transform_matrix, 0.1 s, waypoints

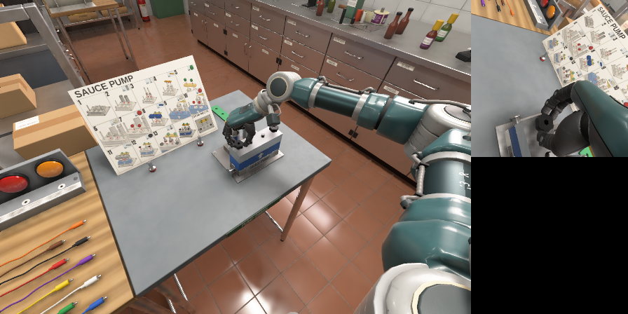R 560 -231 995, 0 2 -100, 54 84 2, 24, tips 15 27 124, 24 66 126, 7 66 125, -10 43 56, -22 42 51. Base. Head -23 49. Camera 126 -36 1471, 61 -26 -75, -39 -92 0
matrix: -0.841 0.541 -0.001 0.560 0.541 0.841 0.021 -0.231 0.013 0.017 -1.000 0.995; gripper: 0.024; thumb: 0.015 0.027 0.124; index: 0.024 0.066 0.126; middle: 0.007 0.066 0.125; ring: -0.010 0.043 0.056; little: -0.022 0.042 0.051
base: 0.000 0.000 0.000
head: -0.401 0.850

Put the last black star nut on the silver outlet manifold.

matrix: -0.833 0.553 -0.005 0.559 0.553 0.833 0.022 -0.230 0.016 0.015 -1.000 0.989; gripper: 0.009; thumb: 0.016 0.039 0.121; index: 0.023 0.057 0.123; middle: 0.006 0.060 0.123; ring: -0.011 0.042 0.056; little: -0.021 0.041 0.051
head: -0.405 0.832
